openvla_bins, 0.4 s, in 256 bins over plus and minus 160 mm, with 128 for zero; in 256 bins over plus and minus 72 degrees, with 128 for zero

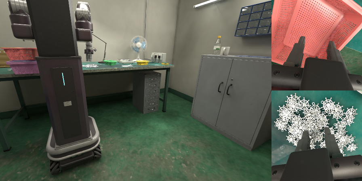R -550 -354 1449, -6 99 15, -90 -12 42, 34. L -920 -433 1059, -1 95 32, 79 -18 58, 50. Base. Camera 963, 2 -95 -32

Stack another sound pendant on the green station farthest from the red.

92 130 120 130 180 136 77 128 128 128 128 128 128 137 128 128 128
